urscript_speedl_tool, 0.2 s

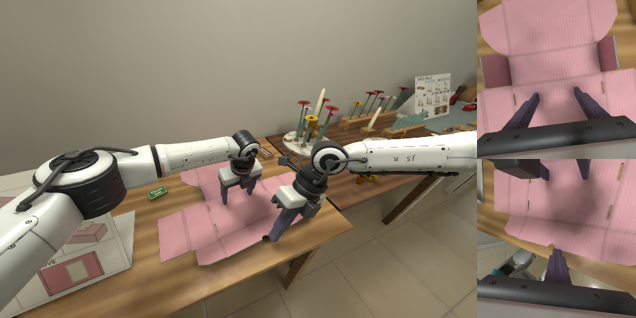R 100 440 218, -33 93 -17, 84 37 39, 0. L -5 474 383, -8 98 17, 91 0 42, 90. Camera 491, 0 62 79, 100 0 0

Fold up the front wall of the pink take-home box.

speedl(in_tool([0.065, -0.023, -0.066, 0.01, 0.30, -0.11]), a=5) # right
rq_move(255) # right
speedl(in_tool([0.000, 0.000, 0.000, 0.00, 0.00, 0.00]), a=5) # left
rq_move(76) # left
